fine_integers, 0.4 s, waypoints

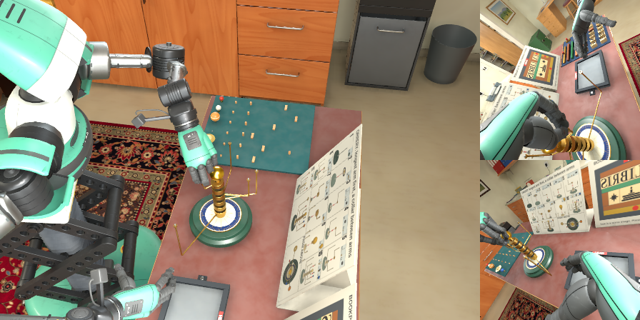R 295 -336 923, -8 88 -48, 96 -5 -27, 96, tips 15 -12 123, 21 106 124, 4 106 125, -13 107 122, -28 104 102. L 427 -113 972, 14 5 -99, -27 96 1, 0, tips 16 -42 124, 23 -52 124, 6 -59 127, -10 -43 56, -22 -42 51. Base. Camera 493 -870 1869, 3 67 -74, 100 -7 -2
29523,-33617,92331,-16705,-13465,-7030,9600,1500,-1206,12306,2107,10567,12423,398,10634,12532,-1252,10671,12162,-2813,10439,10221,42667,-11261,97188,-4053,29672,415,0,1612,-4234,12389,2296,-5151,12437,643,-5863,12680,-1029,-4262,5599,-2189,-4167,5082,0,0,0

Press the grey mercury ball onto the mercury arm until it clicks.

29525,-33659,92382,-16751,-13539,-7040,9600,1492,-1200,12307,2112,10562,12425,393,10631,12533,-1256,10665,12164,-2816,10434,10224,42959,-11168,97650,-4143,30327,290,202,1622,-3921,12418,2307,-5351,12448,642,-6078,12668,-929,-4162,5699,-2125,-4086,5127,7,32,3
